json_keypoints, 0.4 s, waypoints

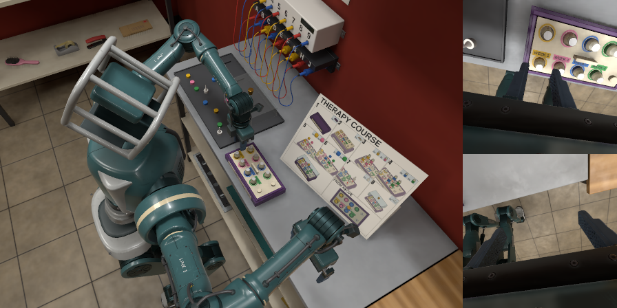R 321 -453 1048, 0 0 -100, 0 -100 0, 110. L 381 32 910, 0 0 -100, 2 -100 0, 33. Base. Camera 20 -622 1937, 25 50 -83, 89 -45 0
{"right": {"points": [320.7, -452.8, 1168.1, 320.7, -387.6, 1048.2, 320.7, -517.6, 1048.0]}, "left": {"points": [380.4, 32.4, 1029.6, 381.1, 5.6, 909.7, 380.1, 58.9, 909.6]}, "base": [0.0, 0.0, 0.000]}

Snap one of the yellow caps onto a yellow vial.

{"right": {"points": [320.7, -452.5, 1168.2, 320.7, -387.5, 1048.2, 320.7, -517.5, 1048.2]}, "left": {"points": [393.2, 182.9, 1021.5, 393.7, 157.0, 901.4, 392.7, 209.5, 901.6]}, "base": [-0.1, 0.1, 0.000]}
